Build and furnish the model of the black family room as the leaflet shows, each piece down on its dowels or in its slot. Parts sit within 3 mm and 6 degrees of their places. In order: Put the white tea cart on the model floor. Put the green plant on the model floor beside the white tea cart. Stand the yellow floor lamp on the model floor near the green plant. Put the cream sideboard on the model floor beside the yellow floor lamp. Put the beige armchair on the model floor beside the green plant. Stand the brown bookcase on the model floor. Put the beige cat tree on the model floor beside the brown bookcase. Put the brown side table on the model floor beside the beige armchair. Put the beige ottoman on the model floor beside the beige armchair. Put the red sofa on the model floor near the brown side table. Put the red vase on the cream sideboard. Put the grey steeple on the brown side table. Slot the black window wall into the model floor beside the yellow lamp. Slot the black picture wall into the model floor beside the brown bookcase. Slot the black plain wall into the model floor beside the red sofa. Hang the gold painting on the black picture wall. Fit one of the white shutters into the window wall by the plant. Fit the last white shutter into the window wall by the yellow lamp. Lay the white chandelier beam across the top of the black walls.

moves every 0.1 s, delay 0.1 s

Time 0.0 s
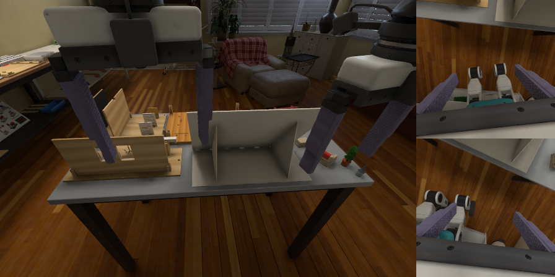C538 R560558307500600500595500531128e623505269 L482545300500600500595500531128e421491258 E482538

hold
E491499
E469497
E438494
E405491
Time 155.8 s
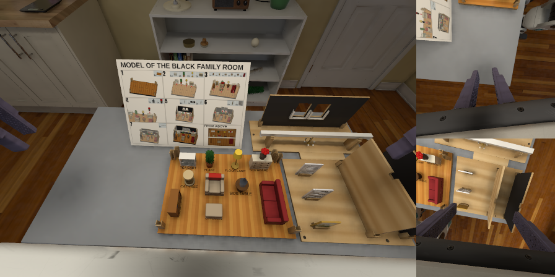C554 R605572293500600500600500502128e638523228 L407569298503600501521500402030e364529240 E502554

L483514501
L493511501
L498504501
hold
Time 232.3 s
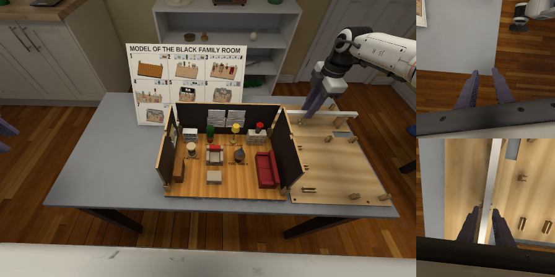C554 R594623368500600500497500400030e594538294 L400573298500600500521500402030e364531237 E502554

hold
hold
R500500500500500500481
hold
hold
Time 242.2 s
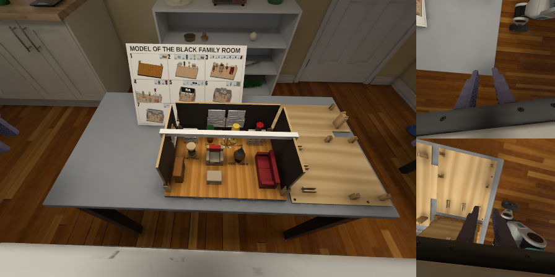C554 R605573293500600500504500400030e639530230 L400572298500600500521500402030e364531237 E502554

hold
hold
hold
hold
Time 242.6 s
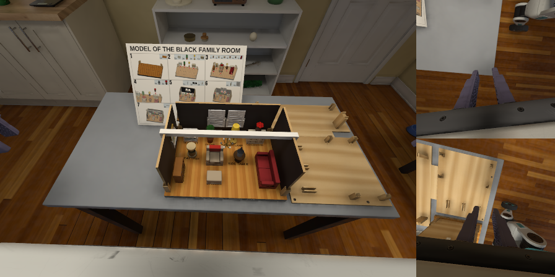C554 R605573293500600500503500400030e638529230 L400572298500600500521500402030e364531237 E502554

hold
hold
hold
hold
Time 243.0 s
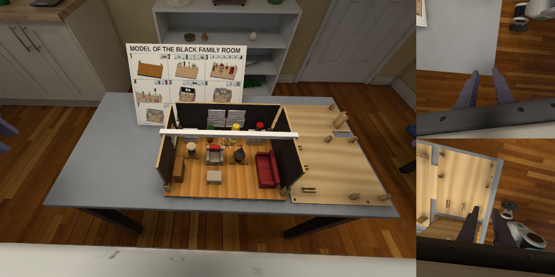C554 R605573293500600500503500400030e638529230 L400572298500600500521500402030e364531237 E502554

done
